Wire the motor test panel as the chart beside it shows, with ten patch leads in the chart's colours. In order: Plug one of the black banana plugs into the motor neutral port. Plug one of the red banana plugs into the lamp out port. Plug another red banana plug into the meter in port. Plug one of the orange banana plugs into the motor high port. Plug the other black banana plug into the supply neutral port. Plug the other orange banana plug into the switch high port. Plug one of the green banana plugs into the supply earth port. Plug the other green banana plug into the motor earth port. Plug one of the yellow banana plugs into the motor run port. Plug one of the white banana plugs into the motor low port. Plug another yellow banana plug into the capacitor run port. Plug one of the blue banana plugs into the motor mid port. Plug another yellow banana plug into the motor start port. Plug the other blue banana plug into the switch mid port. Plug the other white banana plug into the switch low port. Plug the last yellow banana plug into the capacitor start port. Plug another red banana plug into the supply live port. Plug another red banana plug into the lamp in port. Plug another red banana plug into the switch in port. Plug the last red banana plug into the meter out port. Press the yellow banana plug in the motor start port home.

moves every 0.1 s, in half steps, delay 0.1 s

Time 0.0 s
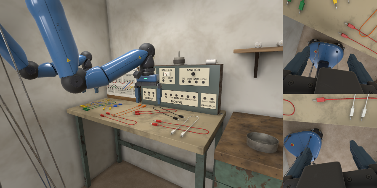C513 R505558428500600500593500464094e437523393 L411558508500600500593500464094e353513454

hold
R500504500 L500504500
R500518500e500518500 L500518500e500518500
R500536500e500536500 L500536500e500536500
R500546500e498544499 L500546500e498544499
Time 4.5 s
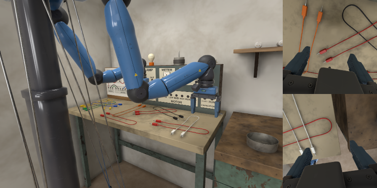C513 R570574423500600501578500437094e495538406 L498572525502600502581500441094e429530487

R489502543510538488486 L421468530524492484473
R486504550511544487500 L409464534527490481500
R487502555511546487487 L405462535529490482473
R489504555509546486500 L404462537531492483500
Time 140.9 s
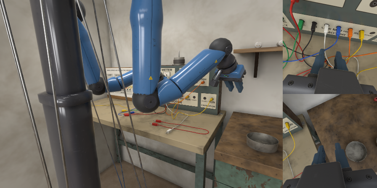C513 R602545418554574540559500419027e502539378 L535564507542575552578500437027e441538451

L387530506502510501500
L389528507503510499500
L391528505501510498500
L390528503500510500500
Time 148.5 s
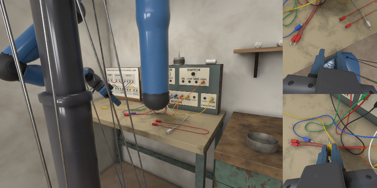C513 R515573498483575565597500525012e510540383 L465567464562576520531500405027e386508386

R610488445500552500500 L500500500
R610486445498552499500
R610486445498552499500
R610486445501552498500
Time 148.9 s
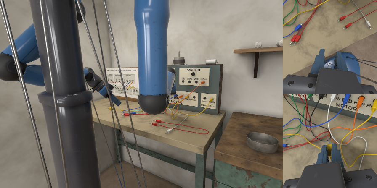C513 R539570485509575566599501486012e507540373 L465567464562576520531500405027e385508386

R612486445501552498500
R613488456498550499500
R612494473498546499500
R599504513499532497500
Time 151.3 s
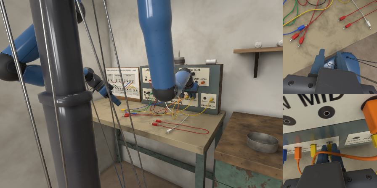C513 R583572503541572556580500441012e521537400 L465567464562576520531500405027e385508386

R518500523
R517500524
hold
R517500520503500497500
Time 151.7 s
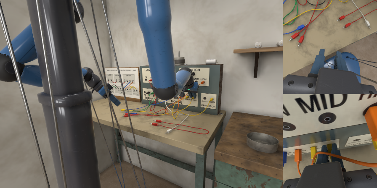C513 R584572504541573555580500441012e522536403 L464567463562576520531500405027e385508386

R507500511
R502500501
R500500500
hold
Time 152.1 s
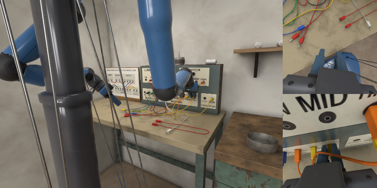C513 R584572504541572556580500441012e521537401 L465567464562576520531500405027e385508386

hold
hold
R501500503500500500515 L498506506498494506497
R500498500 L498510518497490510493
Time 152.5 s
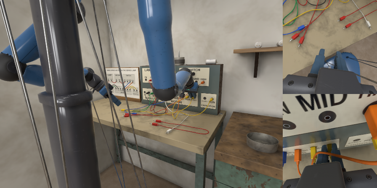C513 R584572504542572556580500441012e521537401 L465567464561576520532500405027e385508386

R495492494 L505518550495498517500
R488482486 L515528578492510525500
R474462469 L524528596495524523500
R464454449 L527524599496538518500
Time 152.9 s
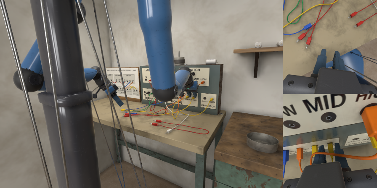C513 R582570502542572556580500440027e521537400 L467572477550585515529500404020e393520397

R452456432 L526520588498546508500
R443464417 L524516577499548497500
R444476400498504499500 L522512562499548489500
R450488387497506501500 L522510549497546482500
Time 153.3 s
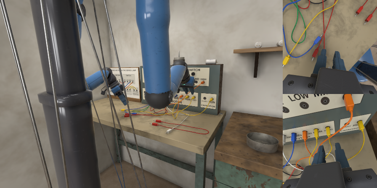C513 R571560486542571556580500440027e513540386 L473577496550587497494500400020e414536421

R456496381497506503500 L521510540496546480500
R467500378497508503500 L519512538496544480500
R496500379494512505500 L516526535495538484500
R526498385491516508500 L512540527494530487500
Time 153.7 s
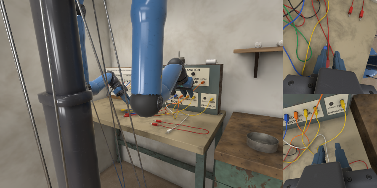C513 R563559459543574552577500436027e501538364 L477580505558578475460500408020e422540441

R563498400491520510500 L508540515496518492500
R591498420491522510500 L503530505
R603498447491520508500 L500516500
R602498470491518508500
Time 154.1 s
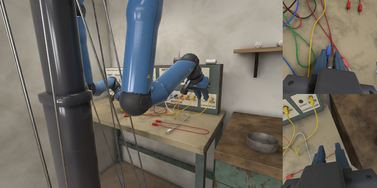C513 R578558440545579541567501425027e493537365 L479587508558574466450500414020e425540450

R580498488494514506500
R551498499497508503500
R523498501
R504498499498502499500
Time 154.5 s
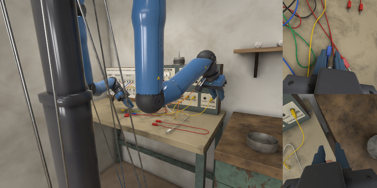C513 R593558437545583534560501420027e504540376 L479588508558574467450500413020e425540450

hold
hold
L510508495495500494500
L519520492493498489500
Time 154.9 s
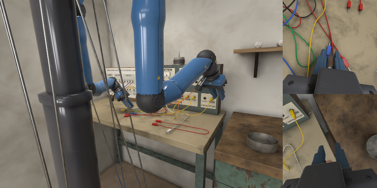C513 R593558437545583534560500420027e505540377 L479588508558574466450500413020e425540450

L520530490494498487500
R500500500 L518536491495500490500
L511530493497500495500
L505520497501500498480
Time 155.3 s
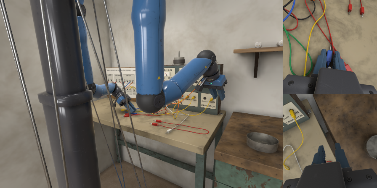C513 R593558437545583534560500420027e505540377 L483595506564567463451500413020e425540451

L500510500
L500502500
hold
hold
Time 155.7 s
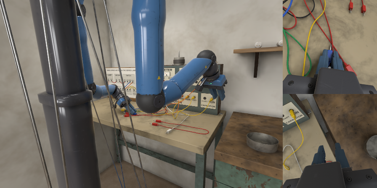C513 R593558437545583534560500420027e505540377 L483597505565567463451500413012e425539452

hold
L500498500
L500488500
L500472500
L504448499498498499500
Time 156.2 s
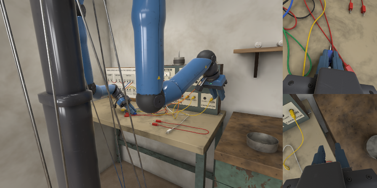C513 R593558437545583534560500420027e505540377 L483596505564567464451500413012e425540451

L516426497498496499500
L545424489500490500500
L578430481500480500500
L598436475501472498500
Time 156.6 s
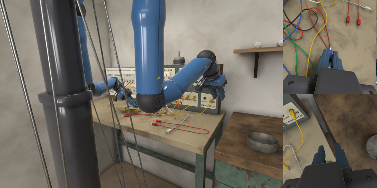C513 R593558437545583534560500420027e505540377 L488582504566567466454500411012e425540448

L607442473501468498500
L610446472499466497500
L608448471499464497500
L608446471501462498500
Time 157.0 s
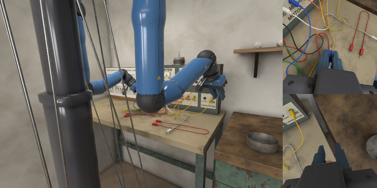C513 R593558437545583533560500420027e505540377 L511568499572568482476500403012e423540444

L608446471501460498500
L607448473501460498500
L607448475501458498500
L605448475501454498500
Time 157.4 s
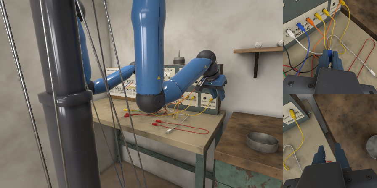C513 R593558437545583533560500420027e505540377 L535557492574567505506500400012e428540447

L600452477500452500500
L588458482500450500500
L576464486500448500500
L564470491500448500500
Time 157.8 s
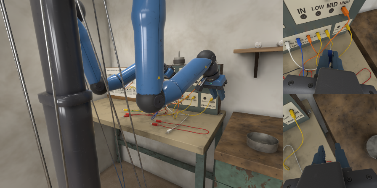C513 R593558437545583533560500420027e505540377 L557547487567567531542500409012e446537450

L558476497501450498500
L558486510501452498500
L560498523498458499500
L552512533498476499500
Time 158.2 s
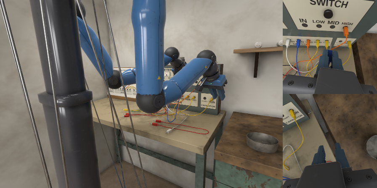C513 R593558437545583534560500420027e505540377 L571542487551567555573500432012e466529448

L540522540500492500500
L523520534
L512512523
L505506512
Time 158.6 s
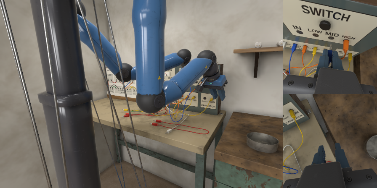C513 R594558437545583534560500420027e505540377 L581545495544567560581500441012e477522450

hold
hold
hold
L505500506
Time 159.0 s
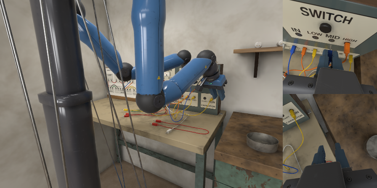C513 R593558437545583534560500420027e505540377 L581546496544567560580500440012e477522451

L508500513
L512500516501500498500
L514500517
L514498517
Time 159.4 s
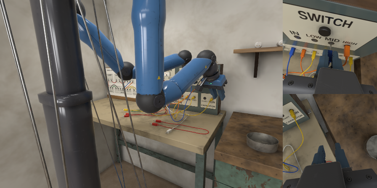C513 R593558437545583534560500420027e505540377 L583546499545567560580500440012e479520453

L515500519
L515500519
L516500522
L519500525
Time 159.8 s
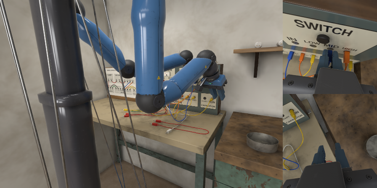C513 R593558437545583534560500420027e505540377 L585546502544567560581500441012e482517454

L519500525
L517500524
L517500520
L507500511
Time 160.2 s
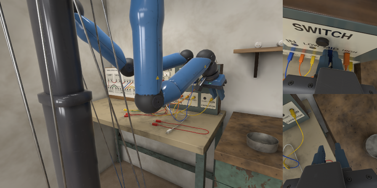C513 R593558436546582534560500420027e505540377 L586546502544568559580500441012e483516455

L502500501
L500500500
L500500500
hold
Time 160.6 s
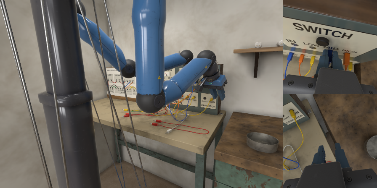C513 R594558438545583534560500420027e505540377 L586546502544567559580500441012e482518454

hold
L502500501500500500515
hold
L500500500
hold
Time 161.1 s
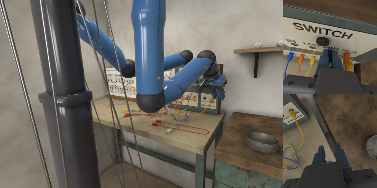C513 R593558437545583534560500420027e505540377 L586546502544567560580500441012e482518454

hold
hold
hold
hold
L498498499
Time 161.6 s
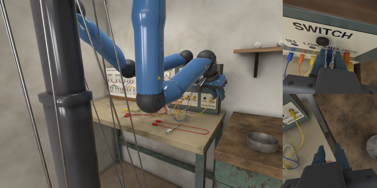C513 R593558437545583534560500420027e505540377 L586546502544567560580500440027e482518454

L494492494
L488482486
L478466470
L466456454502502501500
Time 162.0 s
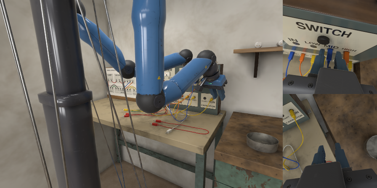C513 R594558437545583534560500420027e505540377 L585544501545567560580500440027e481519453

L453460437502510501500
L443474427499520502500
L449496437497534501500
L461516452497546501500
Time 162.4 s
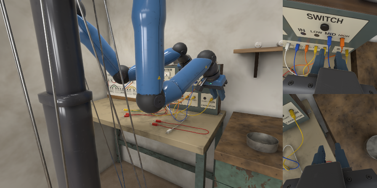C513 R594558437545583534560500420027e505540377 L575536488549567556575500434027e472526448

L469526465499550502500
L474530469499552502500
L476530471499552502500
L474528469499550502503
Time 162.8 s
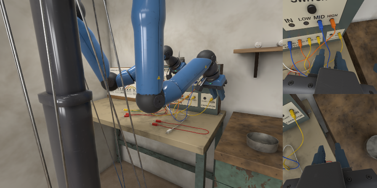C513 R593558437545583534560500420027e505540377 L567542478567568530541500409027e454534449

L474528469499550502500
L474528471499552502500
L474528471499552502500
L474528471499552502500
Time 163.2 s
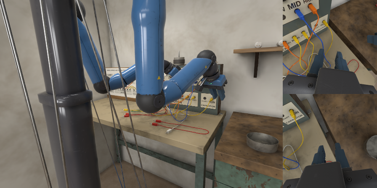C513 R593558437545583534560500420027e505540377 L561547472572569506508500400030e447536450

L474530471499552502500
L474528469499552502500
L472528468501552503500
L474528471501552503500
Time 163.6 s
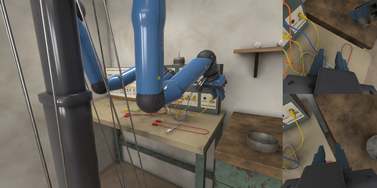C513 R593558437545583534560500420027e505540377 L555554465568570477468500405030e444537452

L474528471501550503500
L474528471501550503503
L474528471502552501500
L474528471502552501500
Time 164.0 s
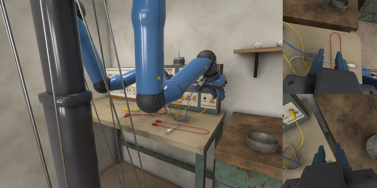C513 R593558437545583534560500420027e505540377 L549560458553571454434500425030e447536454

L472528470501550503500
L472528470501550503500
L472528470502552501500
L474528471502552501500
